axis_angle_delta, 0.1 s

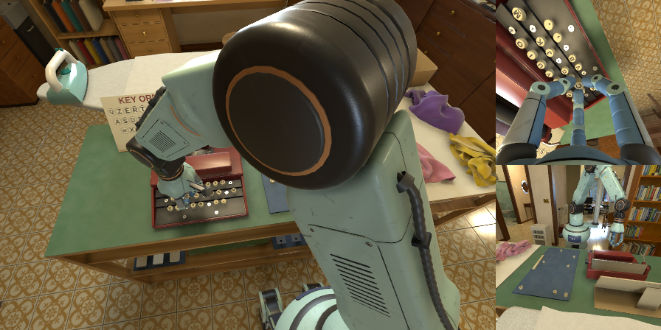R 346 334 937, 6 -1 -100, -45 89 -4, 13, tips 0 -13 147, 13 7 147, -13 8 147. Base. Head -8 56. Camera 43 200 1515, 55 -8 -83, -14 -99 0

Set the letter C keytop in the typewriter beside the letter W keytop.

position: 0.2 2.3 -2.1; rotation: 0.19 -0.14 0.97 2.3; gripper: 0.0; thumb: 0.0 0.2 -0.1; index: -0.3 -0.1 -0.1; middle: 0.3 -0.1 -0.1
base: 0.0 0.0 0.0
head: 0.0 -0.1
